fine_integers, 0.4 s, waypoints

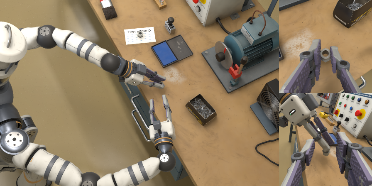R 580 -300 126, 39 91 -11, 89 -34 29, 38. L 638 -201 68, 68 -39 -61, -50 -86 -1, 16. Camera 194 -847 1601, 21 38 -90, 89 -46 1
58048,-29980,12617,-14876,-13395,-16189,3764,63815,-20050,6757,25463,-6947,12493,1578

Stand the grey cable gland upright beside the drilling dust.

58052,-29966,12613,-14870,-13393,-16187,3767,63991,-20340,5062,25878,-6609,12065,41
